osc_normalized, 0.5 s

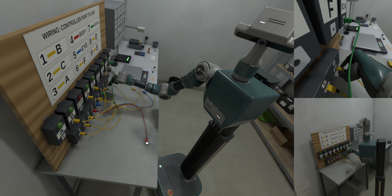R 520 -617 863, 52 -23 -82, -40 -92 0, 3, tips 14 33 124, 16 57 125, 7 45 62, -10 43 56, -22 41 51. Base. Camera 610 337 1562, -32 -69 -65, -94 30 15

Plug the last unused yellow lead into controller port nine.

[0.021, 0.007, -0.005, 0.000, 0.000, 0.000, 1.00, 0.004, 0.045, -0.023, 0.010, -0.046, -0.025, 0.000, 0.000, 0.000, 0.000, 0.000, 0.000, 0.000, 0.000, 0.000, 0.000, 0.000, -0.001]
